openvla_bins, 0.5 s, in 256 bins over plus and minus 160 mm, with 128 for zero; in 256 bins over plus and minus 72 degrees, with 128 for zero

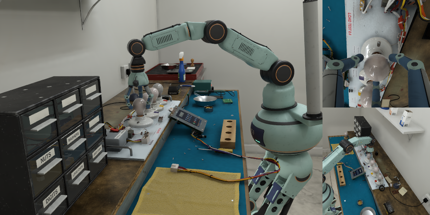R -96 -13 1388, 5 96 27, -85 -11 52, 67, tips 0 -42 147, 36 21 147, -36 20 146. Base. Camera 1385, -4 -96 -27

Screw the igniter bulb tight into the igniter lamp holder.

127 127 128 124 37 103 120 128 128 128 128 128 128 128 128 128 128 128 128
